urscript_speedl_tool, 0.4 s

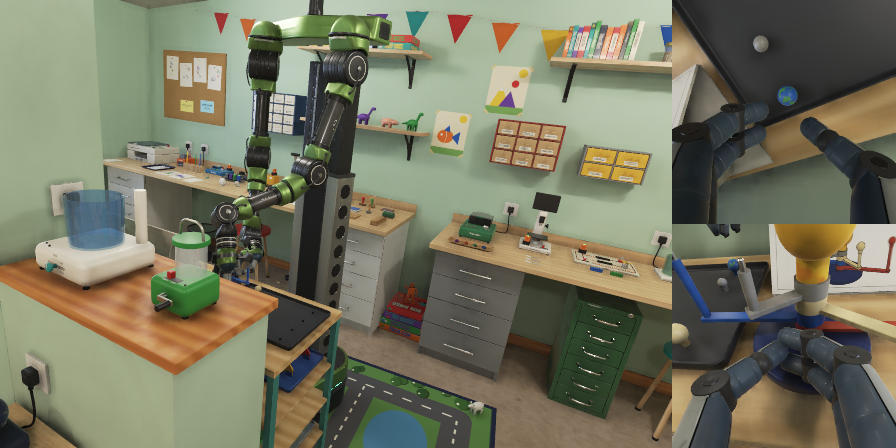R -306 650 1378, -31 36 -88, -94 0 33, 0, tips 0 -5 144, 12 4 146, -12 3 144. L -295 593 1123, -11 99 5, 49 10 -86, 27, tips 0 23 145, 12 -21 147, -12 -22 147. Base. Camera 1443, 3 29 96, 99 -11 0

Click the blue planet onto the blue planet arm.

speedl(in_tool([0.000, 0.000, 0.000, 0.00, 0.00, 0.00]), a=5) # right
rq_move(254) # right
set_thumb([0.000, 0.000, 0.000]) # right
set_index([0.000, 0.000, 0.000]) # right
set_middle([0.000, 0.000, 0.000]) # right
speedl(in_tool([-0.001, 0.002, 0.014, 0.00, -0.01, -0.03]), a=5) # left
rq_move(199) # left
set_thumb([0.000, 0.000, 0.000]) # left
set_index([0.000, 0.000, 0.000]) # left
set_middle([0.000, 0.000, 0.000]) # left
set_base([0.000, 0.000, 0.000])
